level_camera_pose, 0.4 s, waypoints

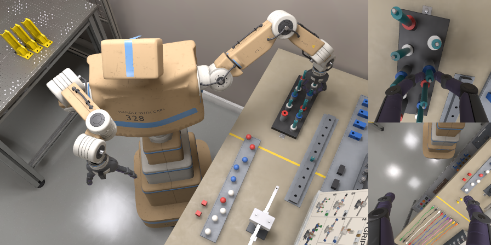R -330 1108 427, 0 100 0, 99 0 12, 126, tips 0 -74 146, 0 74 147. L 458 1419 939, 0 100 0, 95 0 -30, 15, tips 0 16 145, 0 -15 146. Base. Camera 2365, -7 87 49, 100 8 0
R417777357500600500599500512126t500500500i500500500 L615855485500600500595500470015t500500500i500500500 B500500500

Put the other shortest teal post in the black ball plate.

L614845480500600500595500470022t500503501i500495500
